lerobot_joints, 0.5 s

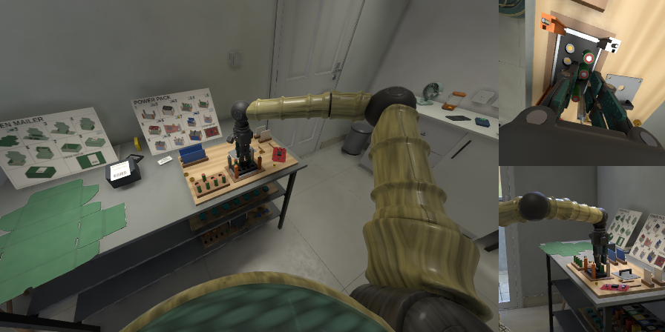R joints 107 42 69 101 100 78 -47, 766 -175 96, 1 0 -100, 98 22 1, 24. Torso joints 562. Camera 131 -24 617, 71 -21 -67, -28 -96 0
{"j1.pos": 106.8, "j2.pos": 41.7, "j3.pos": 69.0, "j4.pos": 100.5, "j5.pos": 100.3, "j6.pos": 78.5, "j7.pos": -47.1, "grip.pos": 21, "t1.pos": 562.3}

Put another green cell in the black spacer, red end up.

{"j1.pos": 112.3, "j2.pos": 34.8, "j3.pos": 68.5, "j4.pos": 101.7, "j5.pos": 100.7, "j6.pos": 84.7, "j7.pos": -40.0, "grip.pos": 27, "t1.pos": 562.3}
